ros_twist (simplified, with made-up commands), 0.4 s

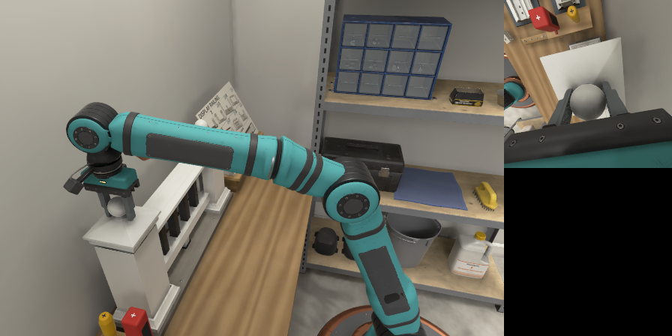R 451 660 1118, 0 0 -100, 70 71 0, 47. Base. Camera -238 686 1637, 73 -41 -54, -50 -87 -1

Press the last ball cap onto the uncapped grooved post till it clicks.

twist: {linear: {x: 0.000, y: -0.001, z: -0.001}, angular: {x: 0.00, y: 0.00, z: 0.00}}
gripper: {position: 0.037}
cmd_vel: {linear: {x: 0.000, y: 0.000}, angular: {z: 0.000}}
